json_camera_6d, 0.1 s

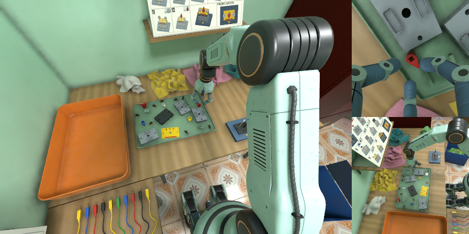R 138 -91 768, 0 57 82, -72 -57 40, 30, tips 0 -23 146, 20 11 147, -20 11 147. Base. Camera 633, 0 -56 -83
{"arm": {"position": [0.138, -0.091, 0.768], "rotation": [-0.695, 0.590, -0.412, -0.719, -0.571, 0.396], "gripper": 0.030, "thumb": [0.000, -0.023, 0.146], "index": [0.020, 0.011, 0.147], "middle": [-0.020, 0.011, 0.147]}, "base": [0.000, 0.000, 0.000]}

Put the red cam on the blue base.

{"arm": {"position": [0.137, -0.086, 0.774], "rotation": [-0.695, 0.590, -0.412, -0.719, -0.571, 0.396], "gripper": 0.030, "thumb": [0.000, -0.023, 0.146], "index": [0.020, 0.011, 0.147], "middle": [-0.020, 0.012, 0.147]}, "base": [0.000, 0.000, 0.000]}
